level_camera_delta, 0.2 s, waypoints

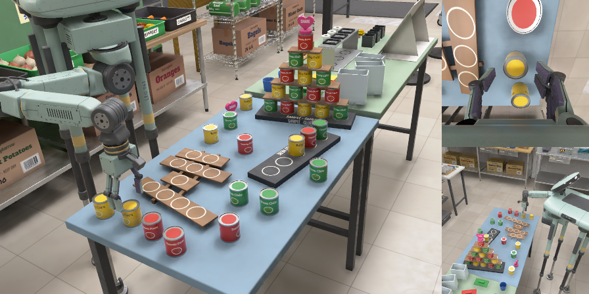R -307 684 995, 0 100 0, -57 0 -82, 76. Base. Camera 769, -4 48 87, 100 8 0

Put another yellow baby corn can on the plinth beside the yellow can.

R501514499 B500500500
